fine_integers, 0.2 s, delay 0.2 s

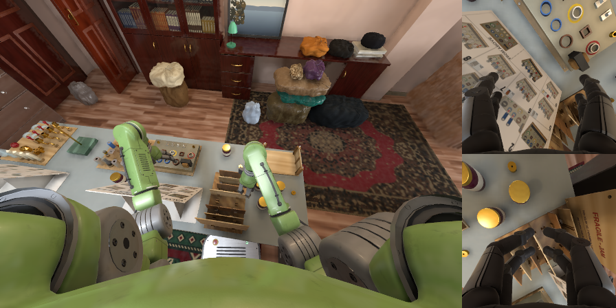R 337 -71 177, -20 2 -98, -84 51 18, 13, tips 18 -14 146, 18 15 147, -18 14 147, -18 -15 146. L 428 352 219, 0 0 -100, 67 -74 0, 126, tips 18 74 147, 18 -74 147, -18 -74 147, -18 74 147. Base. Camera 100 2 883, 52 1 -85, 2 -100 0
33651,-7114,17735,14734,-25791,-1749,1312,1842,-1442,14623,1842,1470,14659,-1842,1406,14675,-1842,-1468,14633,42821,35215,21938,-29263,-11359,-28,12610,1842,7400,14657,1842,-7406,14654,-1842,-7407,14654,-1842,7408,14653,0,0,0

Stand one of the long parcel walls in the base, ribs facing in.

26310,1819,19123,18420,-22914,-2932,1307,1842,-1380,14626,1842,1495,14622,-1842,1401,14680,-1842,-1465,14613,42830,35238,21939,-29273,-11363,-36,12610,1842,7402,14656,1842,-7410,14652,-1842,-7410,14652,-1842,7410,14652,-14,4,2
